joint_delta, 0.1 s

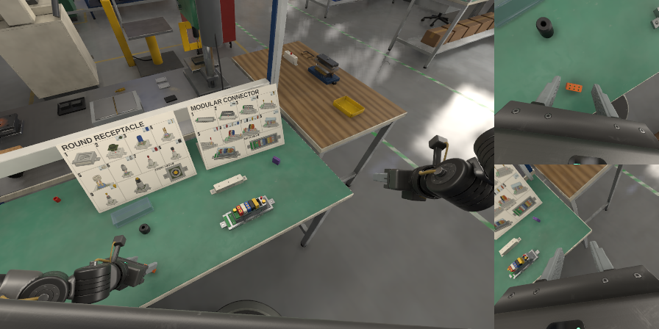R joints 104 63 -122 136 -54 -44 -28, 481 -360 341, 62 0 -79, -1 -100 0, 50. L joints 27 67 -103 121 17 -48 -109, 290 348 76, 43 -9 -90, -21 -98 0, 60. Torso joints 939. Base. Head 3 52. Camera 125 4 828, 62 3 -79, 5 -100 0

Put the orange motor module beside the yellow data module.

L487477500460511517499486 B500500500
